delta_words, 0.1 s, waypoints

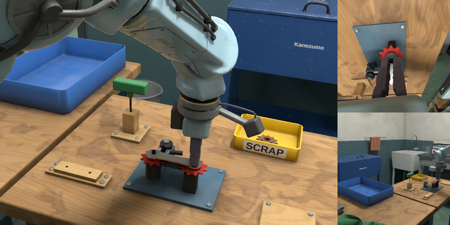R 59 385 543, 0 100 0, -19 0 -98, 8. Camera 1272, 2 48 88, 100 -4 0

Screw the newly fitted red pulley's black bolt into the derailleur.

R right 0 cw 2 close 8
